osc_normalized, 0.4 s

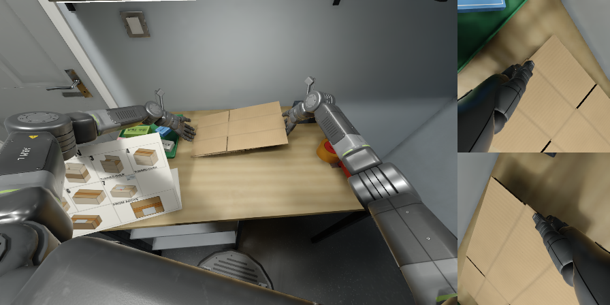R 660 -20 147, 7 90 -43, 44 -41 -80, 31, tips 56 104 74, 27 146 94, 4 154 101, -17 145 97, -40 123 84. L 603 285 103, 35 -90 -25, -33 -37 87, 28, tips 55 -104 74, 27 -144 97, 4 -151 105, -17 -146 96, -40 -123 85. Base. Head 14 52. Camera 64 17 644, 60 15 -79, 24 -97 0

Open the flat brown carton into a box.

[0.004, 0.003, -0.003, 0.000, 0.000, 0.000, 0.40, 0.000, 0.000, 0.000, 0.001, -0.005, 0.008, 0.000, 0.000, 0.000, 0.000, 0.000, 0.000, 0.001, -0.001, 0.007, 0.002, 0.000, 0.044, 0.000, 0.000, 0.000, 0.31, 0.000, 0.000, 0.000, 0.000, 0.000, 0.000, 0.005, -0.013, -0.020, 0.004, 0.027, 0.027, 0.000, 0.000, 0.000, 0.000, 0.000, 0.000, 0.000, 0.000]
